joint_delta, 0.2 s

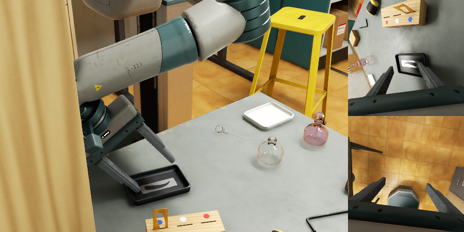R joints 93 -3 -61 55 75 -115 56, 698 54 1017, 0 0 -100, 0 -100 0, 128. L joints 90 81 -105 99 90 -110 -86, 348 625 788, -56 15 -82, 79 -21 -58, 80. Torso joints 587. Camera 706 1172 1318, -51 -68 -53, -80 60 0

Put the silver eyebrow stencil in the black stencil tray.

L498499500498499503499500
